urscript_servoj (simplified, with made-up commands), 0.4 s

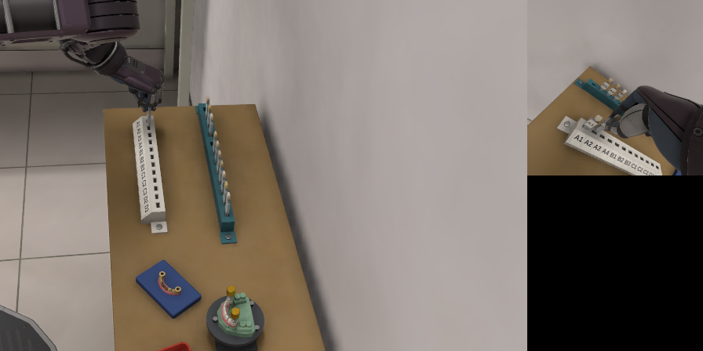R joints 87 -1 -129 94 -135 78 -45, 491 41 84, 11 -4 -99, 94 -33 11, 0, tips 13 33 105, 15 45 106, 5 38 53, -8 35 47, -18 35 43. Torso joints 830. Base. Camera 215 -922 908, 35 62 -70, 92 -38 12
servoj([1.5256, -0.0167, -2.2588, 1.6429, -2.3602, 1.3645, -0.7868])
rq_move(255)
set_thumb([0.013, 0.033, 0.105])
set_index([0.015, 0.045, 0.106])
set_middle([0.005, 0.038, 0.053])
set_ring([-0.008, 0.035, 0.047])
set_little([-0.018, 0.035, 0.043])
set_torso([0.830])
set_base([0.000, 0.000, 0.0000])

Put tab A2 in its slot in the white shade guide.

servoj([1.5280, -0.0261, -2.2738, 1.6365, -2.3556, 1.3515, -0.7763])
set_thumb([0.014, 0.044, 0.101])
set_index([0.016, 0.035, 0.102])
set_little([-0.018, 0.034, 0.043])
set_torso([0.828])
set_base([0.000, 0.000, 0.0001])
